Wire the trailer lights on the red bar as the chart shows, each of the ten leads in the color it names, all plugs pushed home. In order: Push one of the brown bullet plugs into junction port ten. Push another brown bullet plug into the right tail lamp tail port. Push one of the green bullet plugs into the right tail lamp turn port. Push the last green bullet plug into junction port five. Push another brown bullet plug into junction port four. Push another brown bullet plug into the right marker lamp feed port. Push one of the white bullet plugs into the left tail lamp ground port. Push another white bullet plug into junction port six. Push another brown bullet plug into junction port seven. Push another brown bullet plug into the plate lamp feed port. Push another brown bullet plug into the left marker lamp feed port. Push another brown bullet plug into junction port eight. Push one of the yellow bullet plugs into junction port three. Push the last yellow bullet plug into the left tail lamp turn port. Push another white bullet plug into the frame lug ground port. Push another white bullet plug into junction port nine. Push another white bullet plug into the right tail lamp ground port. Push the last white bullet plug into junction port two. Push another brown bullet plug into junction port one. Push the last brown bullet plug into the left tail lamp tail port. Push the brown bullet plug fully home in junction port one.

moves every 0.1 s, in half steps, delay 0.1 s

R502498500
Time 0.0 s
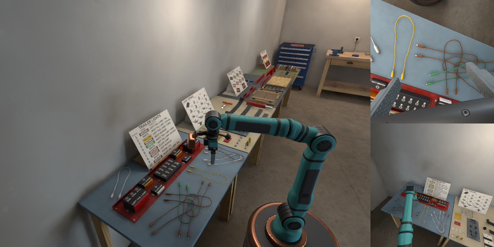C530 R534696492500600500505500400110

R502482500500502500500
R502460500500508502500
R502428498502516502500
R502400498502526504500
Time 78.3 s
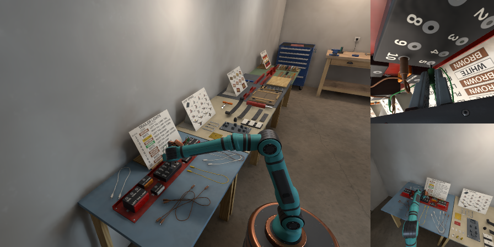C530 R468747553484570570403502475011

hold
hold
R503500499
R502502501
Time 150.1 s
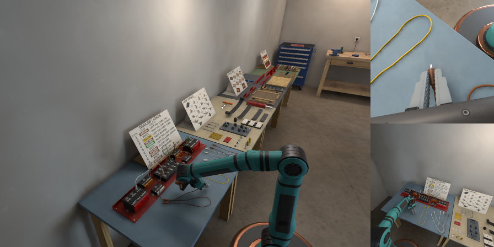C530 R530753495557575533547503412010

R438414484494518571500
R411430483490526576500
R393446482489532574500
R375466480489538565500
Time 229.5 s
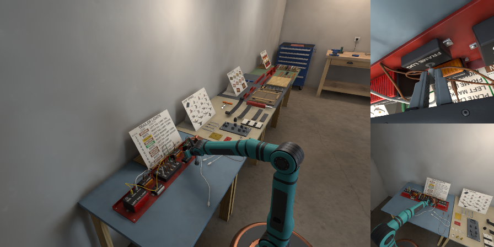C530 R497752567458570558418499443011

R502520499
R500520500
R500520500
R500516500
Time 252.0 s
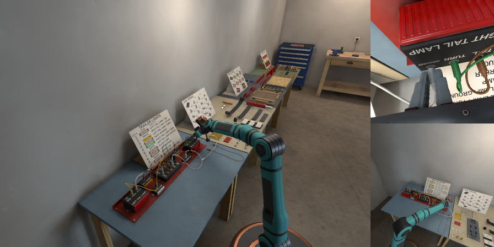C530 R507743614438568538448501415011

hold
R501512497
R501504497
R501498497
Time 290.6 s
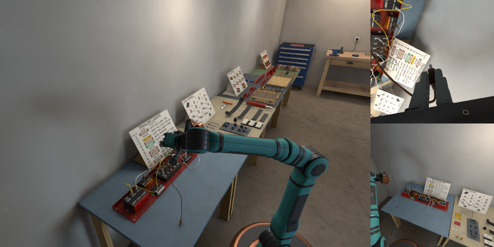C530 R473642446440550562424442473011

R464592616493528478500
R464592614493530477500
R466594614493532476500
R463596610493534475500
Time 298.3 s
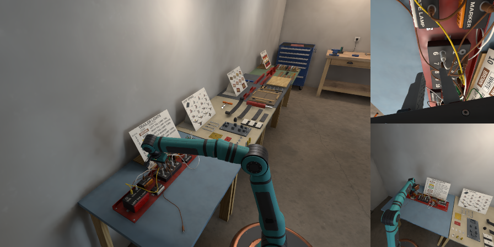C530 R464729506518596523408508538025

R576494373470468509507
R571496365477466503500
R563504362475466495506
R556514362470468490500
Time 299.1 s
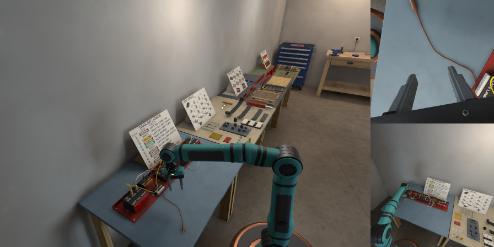C530 R486731461514598484401514497052

R522542417430492505500
R517536433438496508500
R512530445449498509500
R511526455461500509500
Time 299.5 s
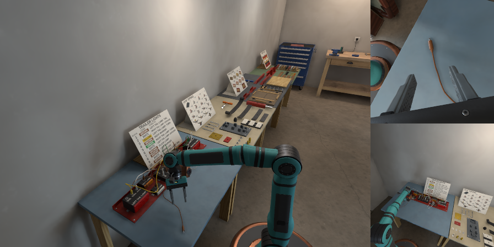C530 R490738446514583447401507485056

R509518467474500506500
R506510479486502503500
R503502492
hold
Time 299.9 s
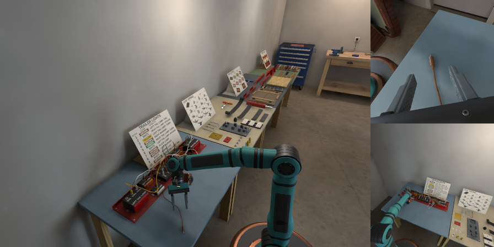C530 R491742439511572432401500484056

hold
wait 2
R502500500
hold
hold
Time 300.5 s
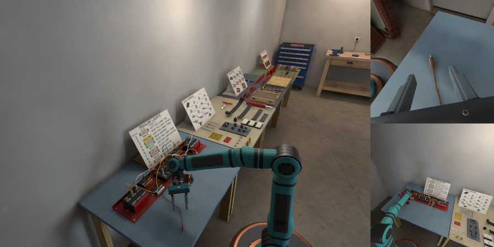C530 R491743439510572431401500485056

hold
R506514485500500500484
R509532469500500500468
R513552450
R514564442500502500500
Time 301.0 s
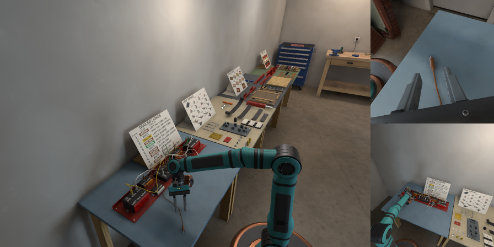C530 R492745437511572431401500485026

R514566444
R513562452
R508548467
R506536479
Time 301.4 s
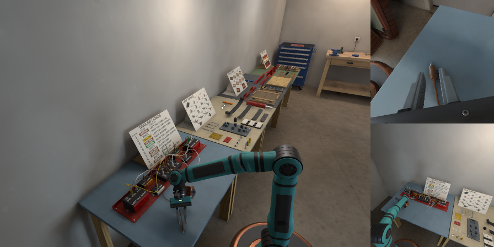C530 R494757428510572431401500486024

R503518490
hold
R502502498500502500476
hold
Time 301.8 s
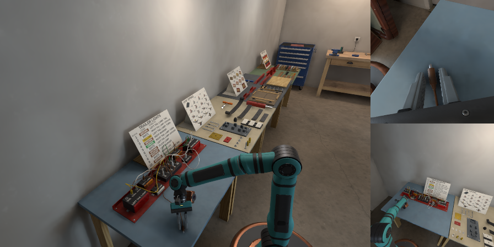C530 R495761425510572431401500486024

R504502498502500500500
hold
hold
R502502498500500500500
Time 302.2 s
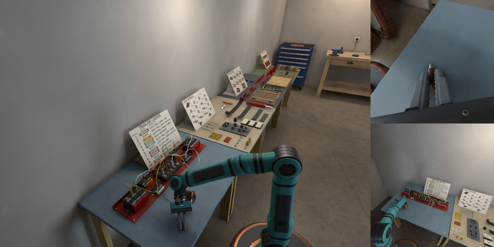C530 R494761425510572431401500486011

hold
hold
R502480500
R502458504502500502500
R499428508511498509500
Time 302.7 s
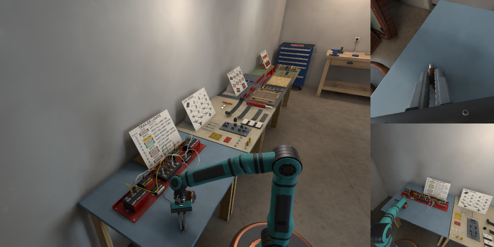C530 R494760425510572431401500486011

R494410513525494519500
R478398517542490528500
R461396523554486534500
R437408532561482534500
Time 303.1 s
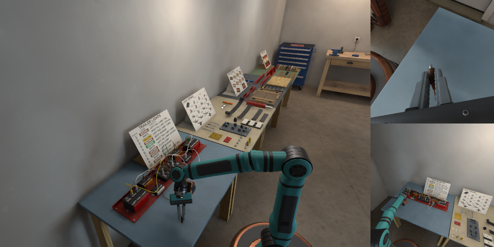C530 R492745428503583445402491481011

R415424538560476532500
R395444544555472529500
R380460548550466525500
R373472550544464523500
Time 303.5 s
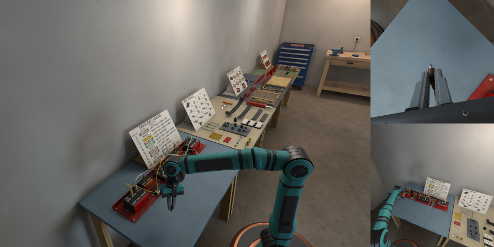C530 R477732435492597477409483462010

R371478550538462522500
R371478549535462527500
R372480550535462530500
R373486550541466539500
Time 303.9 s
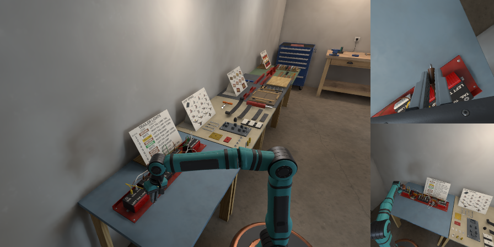C530 R454728444481598497423483438010

R379494549546470543500
R388512548553474547500
R399530546556480546500
R417552541555484541500
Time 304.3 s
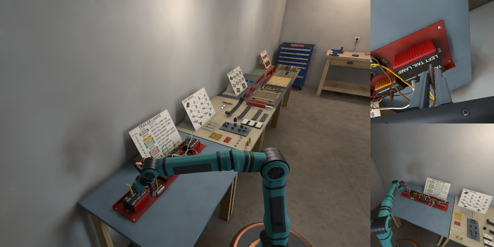C530 R432727452457588518440487421010

R434560536548488535500
R445558529535492524500
R449546527520496514500
R458530527
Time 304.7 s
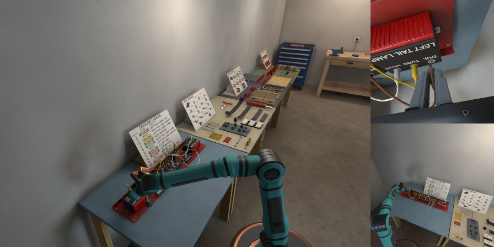C530 R420737459440571536447498415010

R467514523
R481502514
hold
R501498502
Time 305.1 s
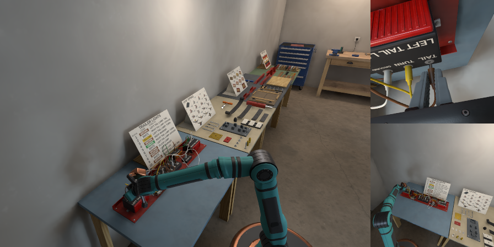C530 R414740462439570538447499415010

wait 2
R502500499502500499500
R502502499502498499500
R502506499
R502508499
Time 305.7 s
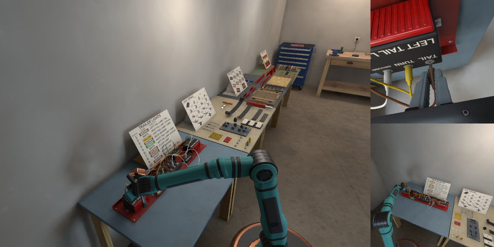C530 R414740462439569538447500415010

R502510499
R502512499
R502516499
R502520499
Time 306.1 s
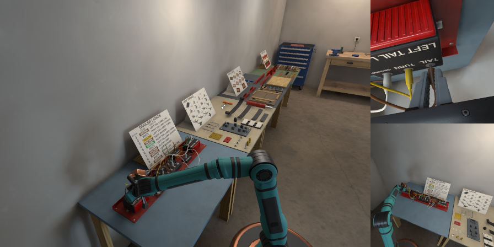C530 R414742462438569538448500415010

R502522499
R502522499
R502518499
R502514499
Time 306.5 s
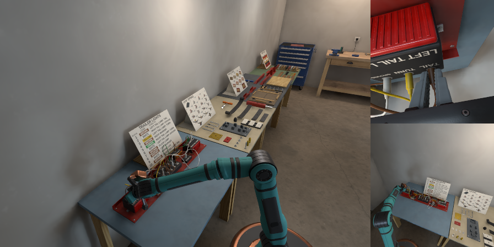C530 R414744462438568538448500415011

R502506499
R502500499
R502498499
hold
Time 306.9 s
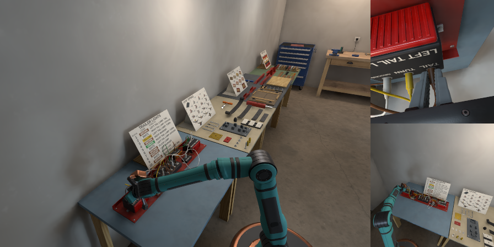C530 R414744463438569538448500415010

hold
R502498499500500500510
hold
R504496499
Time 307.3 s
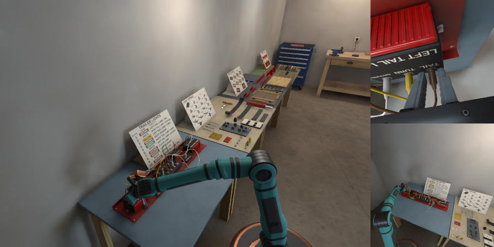C530 R414744462438569538448500415020

R514484491
R528466483
R539436476497498499500
R538410476494494500503
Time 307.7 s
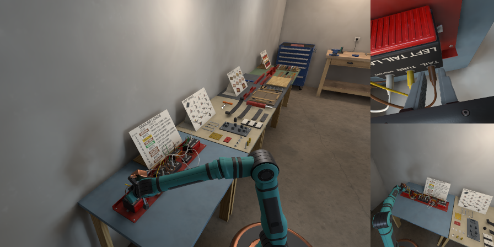C530 R417741461439569538448500415020

R509390489487488498500
R470380511478480496510
R430382532470472495500
R408388545465466496511
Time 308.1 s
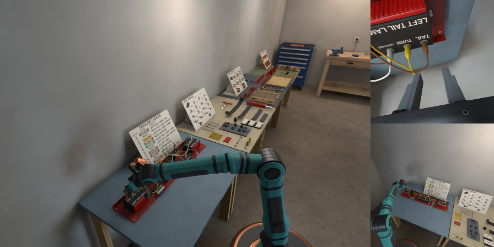C530 R417722460437573526455493411033

R400392551462464497500
R399396552460462497511
R402400551462464499500
R406404547463466498505
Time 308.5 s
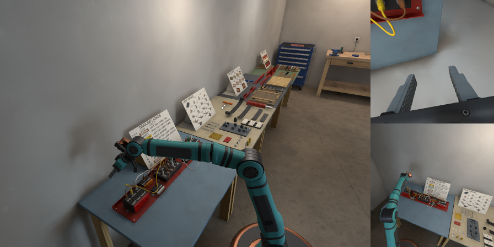C530 R399703469438578495474473407055

R416410544468470500500
R423420539473476500500
R433432533478482500500
R444442526484486501500
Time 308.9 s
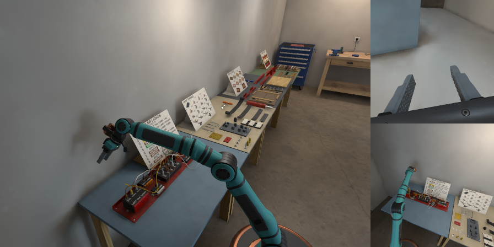C530 R384688477442575470490456411060

R459458518490490500500
R478476510
hold
hold
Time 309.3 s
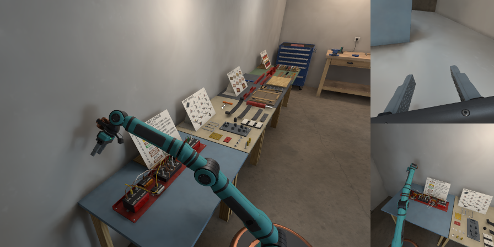C530 R376682480444574462495451413060

hold
hold
hold
hold
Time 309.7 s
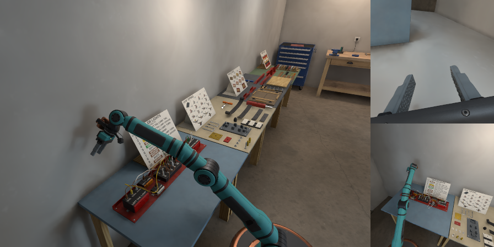C530 R377681480444574462495451413060

hold
R504496496
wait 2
R503498497
hold
R504498498
R521498507498506496500
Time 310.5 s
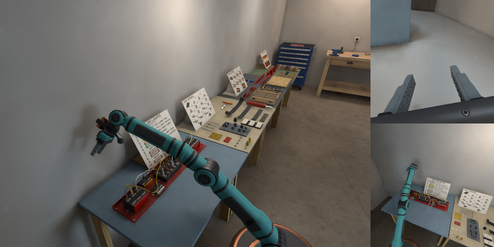C530 R377681480444574462495451413060

R544496517497512492500
R573496530498524484500
R595494542498534479495
R612496552498548472500
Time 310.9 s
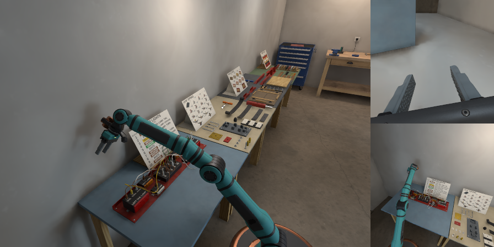C530 R384682484445576466484450415060

R622498557499558467489
R625498557498566466500
R625498557499572466492
R621500558500576468500
